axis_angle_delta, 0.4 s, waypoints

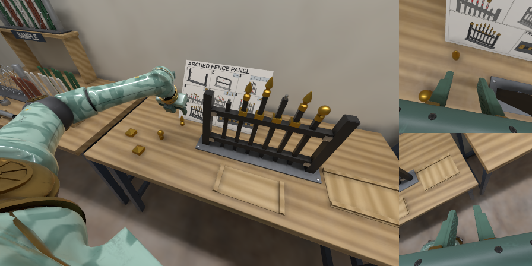R 408 -462 394, 50 0 -86, 0 -100 0, 28. L 587 442 145, 47 13 -87, 27 -96 0, 42. Base. Head 35 44. Camera 180 48 550, 59 42 -69, 58 -82 0

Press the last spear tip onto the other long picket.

right position: 0.0 0.0 0.0
left position: 6.5 4.8 -5.7; rotation: 0.05 -0.96 0.27 0.4
